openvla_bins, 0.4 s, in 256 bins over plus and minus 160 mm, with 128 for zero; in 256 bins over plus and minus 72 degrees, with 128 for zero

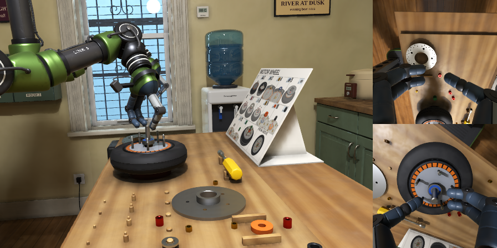R -102 11 798, 5 98 19, -65 -11 75, 40, tips 0 -29 130, 12 28 131, -12 28 130. L -135 -91 1157, 4 98 18, 100 -4 0, 30, tips 0 24 129, 12 -23 131, -12 -23 131. Base. Camera 284, -4 -98 -18

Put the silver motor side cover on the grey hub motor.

127 111 125 128 128 128 80 128 128 128 128 128 128 128 128 128 128 128 128 128 128 128 62 128 128 128 128 128 128 128 128 128 128 128 128
